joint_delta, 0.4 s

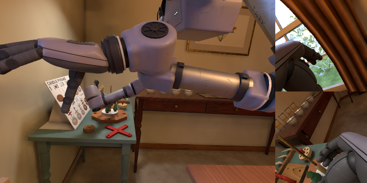R joints 10 -8 55 -63 -102 -148, 370 -376 134, 28 -88 -39, -95 -20 -22, 40, tips 15 19 125, 23 74 126, 5 74 126, -11 40 66, -27 38 59. L joints -36 22 134 -29 -32 60, 388 333 342, 61 -1 -79, -77 -26 -58, 96, tips 15 12 123, 26 -105 124, 5 -106 125, -16 -106 122, -40 -102 103. Torso joints 679. Base. Camera 225 601 406, -6 -98 -20, -100 4 7

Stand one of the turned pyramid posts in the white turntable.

R587526487643424588501t500499500i500501500m500500500r500500500l500500499 L500501500500500500500 B500500500
